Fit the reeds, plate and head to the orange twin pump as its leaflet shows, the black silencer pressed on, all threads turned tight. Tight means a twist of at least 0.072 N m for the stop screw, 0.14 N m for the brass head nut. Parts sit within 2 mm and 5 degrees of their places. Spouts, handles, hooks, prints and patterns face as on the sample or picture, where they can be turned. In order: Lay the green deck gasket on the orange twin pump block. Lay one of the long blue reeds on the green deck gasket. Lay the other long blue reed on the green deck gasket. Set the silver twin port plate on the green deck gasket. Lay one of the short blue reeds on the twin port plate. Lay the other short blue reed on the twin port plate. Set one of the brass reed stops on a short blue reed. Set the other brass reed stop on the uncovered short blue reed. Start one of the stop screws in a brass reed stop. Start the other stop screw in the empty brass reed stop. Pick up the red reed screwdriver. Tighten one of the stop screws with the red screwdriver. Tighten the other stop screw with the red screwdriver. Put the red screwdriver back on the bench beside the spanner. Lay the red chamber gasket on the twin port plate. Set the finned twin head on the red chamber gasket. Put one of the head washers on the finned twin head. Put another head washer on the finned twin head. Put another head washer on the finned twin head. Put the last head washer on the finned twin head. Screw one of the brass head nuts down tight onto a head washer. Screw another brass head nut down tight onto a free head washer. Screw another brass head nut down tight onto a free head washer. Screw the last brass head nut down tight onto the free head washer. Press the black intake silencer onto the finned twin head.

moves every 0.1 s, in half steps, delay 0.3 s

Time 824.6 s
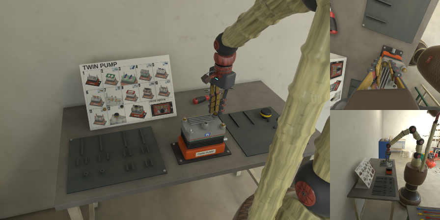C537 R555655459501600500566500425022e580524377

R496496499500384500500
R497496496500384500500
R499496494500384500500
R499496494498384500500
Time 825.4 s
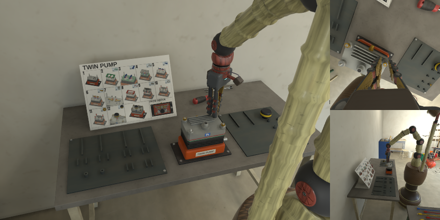C537 R553655459500600500571499571022e579524377

R505496493500384500500
R505496493500384500485
R505498493500384500500
R505498495500394500500
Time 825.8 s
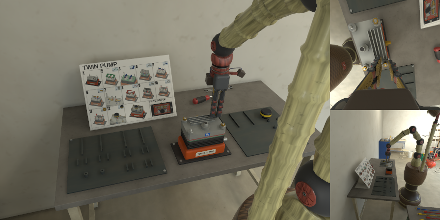C537 R552655457501600500481500598022e579524376

R506496497500434500500
hold
hold
hold
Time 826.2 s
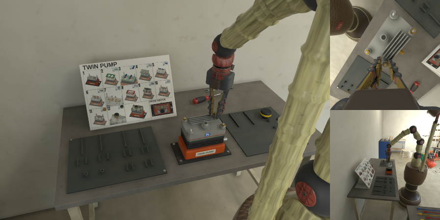C537 R553655456500600500414500551022e579524375

R504496497500500500500
hold
hold
R500496500500550500500
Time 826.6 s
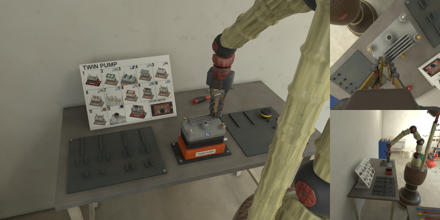C537 R553655456500600500409500542012e579523375

R498496500500598500500
R498496502500616500500
R500496502500616500500
R501496504500616502500
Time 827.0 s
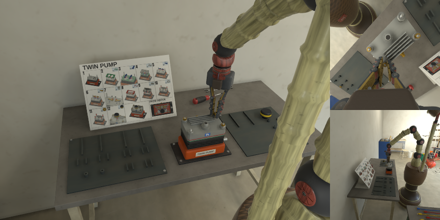C537 R553655456500600500416500554012e579524375

R503496504502616502500
R505496503502616500500
R505496503500616500500
R507496503500616502500
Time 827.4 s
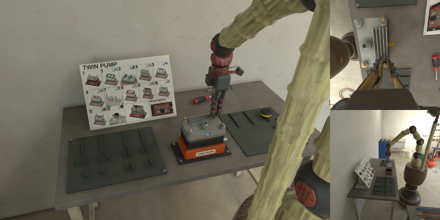C537 R552655457501600500476500597012e579524376

R508496501502618502500
R508496501502618500500
R508496499500616500500
R510496496500616500500
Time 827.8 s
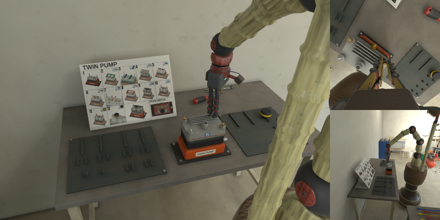C537 R553655459501600500567500574012e579524377

R510496496500616502500
R509496494500616502500
R509498492500618500500
R507498493500618500500
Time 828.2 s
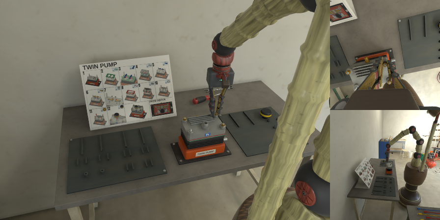C537 R554655459501600500600499496012e579524377

R507498491500616500500
R505498491500616500500
R503498491502616502500
R502498489502616502500
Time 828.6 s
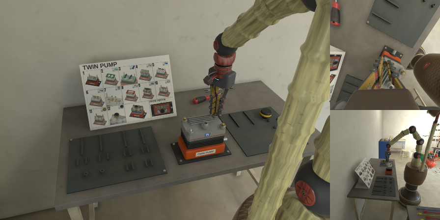C537 R555655459501600500561500420012e580524377

R501498492500616500500
R499498492500616500500
R499498492500608502510
R499496494500566502500
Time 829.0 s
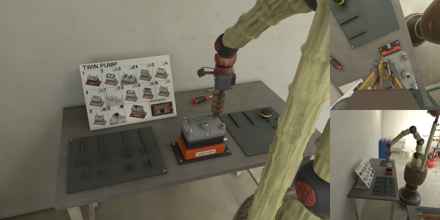C537 R555655457500600501478501402012e580524376

R502496498500514500500
R504496499500454500500
R506496501500406500500
R505496503500386500500
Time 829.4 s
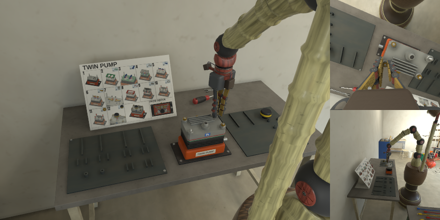C537 R555656456501600500420501441012e580524375

R505498505498384498500
R503498506498384498500
R501498506500384500500
R501496504500382500500
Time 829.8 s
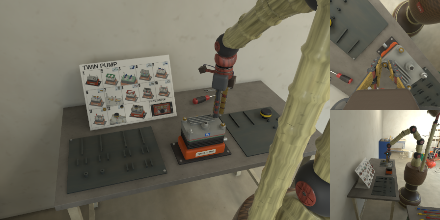C537 R555655457500600501464501407022e580524375

R500496502500382500500
R498496502500384500500
R496496503500384500500
R496496501500384498500
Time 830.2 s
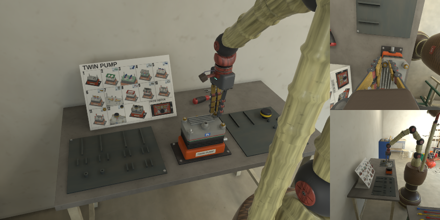C537 R555656458501600500548500412022e580524377

R496498499500384498500
R496498499498384500500
R497496496498384500500
R497496496500384500500
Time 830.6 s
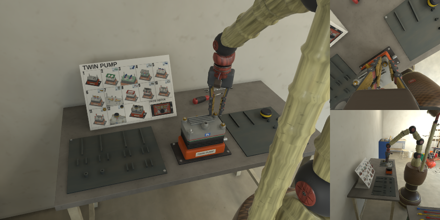C537 R554655459501600500598499480022e579524377

R497496494500384500500
R499496492500382500500
R501498492500382500500
R501498492500384500500
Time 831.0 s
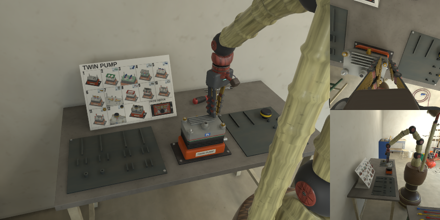C537 R553656459501600500578500562022e579524378

R501496492500384498500
R503496493500384498500
R505498493500384500484
R507498493500386500500
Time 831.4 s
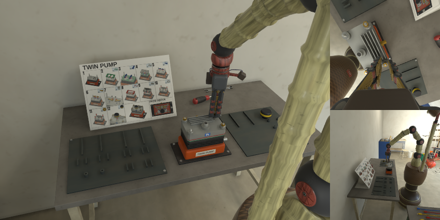C537 R552656458500600500502500600022e579524377

R507496493500394500500
R505496495500434500500
hold
hold
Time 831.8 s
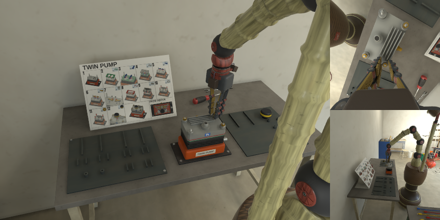C537 R553656456501600500425500567022e579524376

R504496499500500500500
hold
hold
R500496502500546500500
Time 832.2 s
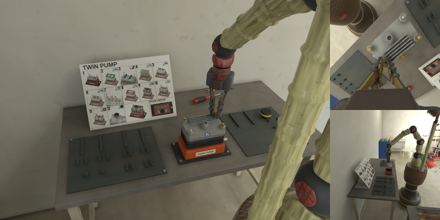C537 R553656456501600500409500542013e579524375

R499496504500590500500
R499496506500608500500
R501496506502610502500
R503496506502610502500
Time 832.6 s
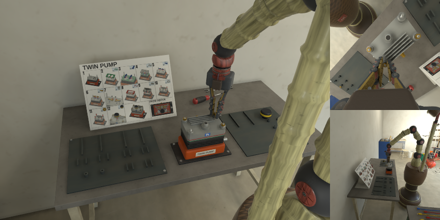C537 R553656456501600500415500553012e579524376

R503496506502610500500
R505496505502610500500
R505496505502610500500
R507496505502610500500
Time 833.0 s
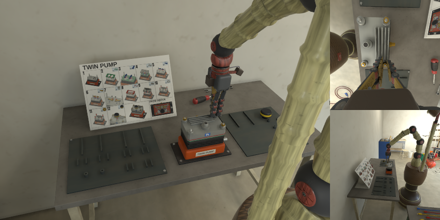C537 R552656457500600500479500598012e579524377

R509496505500610500500
R509496503502610502500
R510496500502610500500
R510496500500610500500
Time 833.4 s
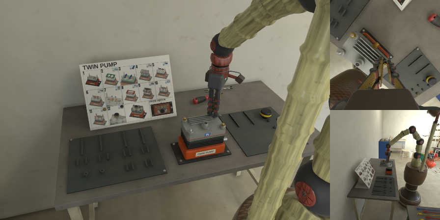C537 R552656459501600500548500588012e579525378

R510496498500604500500
R508496499500580500500
R506496497502556500500
R506496497502544500500
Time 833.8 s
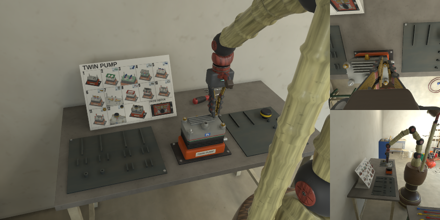C537 R554656459501600500599499515012e579525378

R506496497500540500500
R506496497500540500500
R506496497500540500500
R506496497500540500500
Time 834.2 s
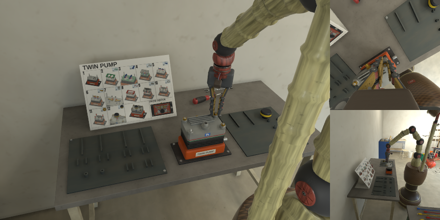C537 R554656459501600500595499468012e579525378

R504496497500538500500
R504496497500538500500
R504496497500540500500
R504496497500540500500
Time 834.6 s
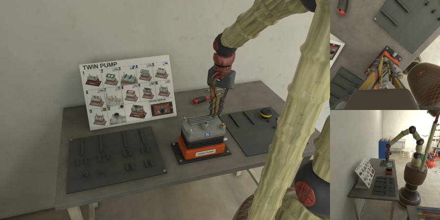C537 R555656459501600500581499441012e579524378

R503496495500538500500
R503496495502540502500
R503496495502540502500
R503496495500540500500
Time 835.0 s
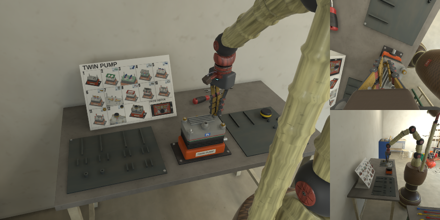C537 R555656459501600500560499420012e579524378

R503496495500540500500
R503496495500540500500
R503496495500540502500
R502496498500496500500
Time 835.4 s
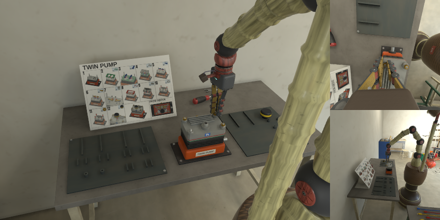C537 R555656458501600500538500407012e580524377

hold
hold
hold
hold
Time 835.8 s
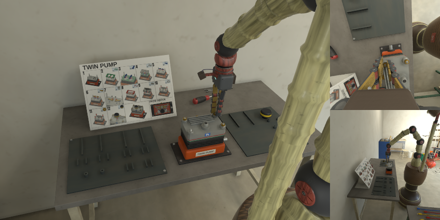C537 R555656458500600500514500401012e580524377

R502496498500498500510
hold
hold
hold
R504498499
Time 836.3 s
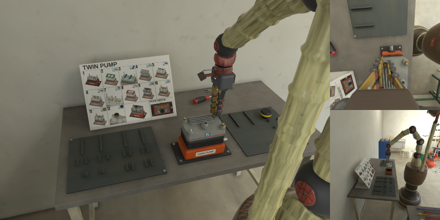C537 R555656458501600500522500403012e580524377

R504498499
hold
hold
R502484498
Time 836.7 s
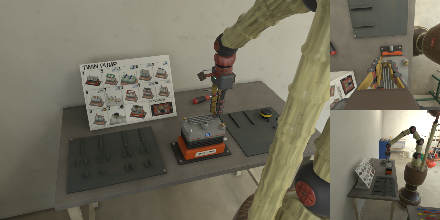C537 R556656458501600500523500403022e580524377

R506474499
R525466502
R547470504500498502500
R572492508
R589518511498498502500
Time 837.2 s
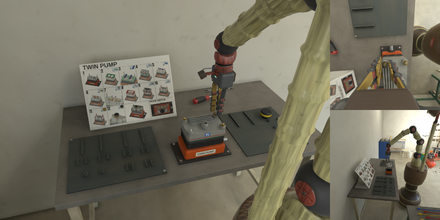C537 R556653458501600500523500403022e580523376

R596532514498496502500
R598532514498496502500
R597530512500496502500
R597530510500496502500
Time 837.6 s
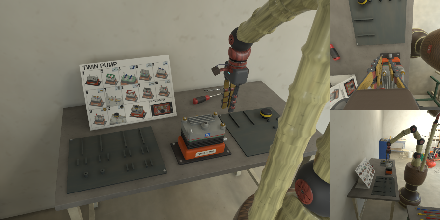C537 R570652460499600500524500403022e585523375

R597532510
R597532512500496500500
R598530514500496500500
R596532514500496502500
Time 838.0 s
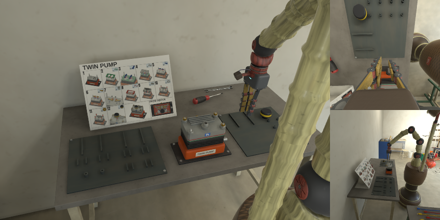C537 R590659463496600499527500404022e592526381

R596532514
R595530512500498500500
R595530512500496500500
R595532512500496500500
